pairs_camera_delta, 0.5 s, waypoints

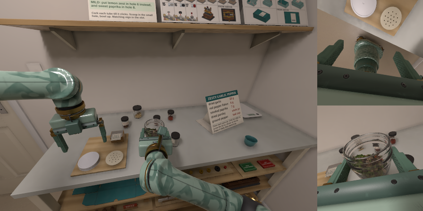R -17 109 490, -7 -33 94, 100 -3 6, 84. L -255 131 402, -1 88 48, 93 -17 33, 110. Base. Camera 507, 0 -88 -48

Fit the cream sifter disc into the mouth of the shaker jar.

R: position x=+0 y=+0 z=+0 rotation rx=+0.1 ry=+0.0 rz=+0.0 grip=-10 | L: position x=+32 y=+47 z=+97 rotation rx=+0.3 ry=-15.2 rz=-8.6 | base forward=+0 left=+0 turn_left=+0.0
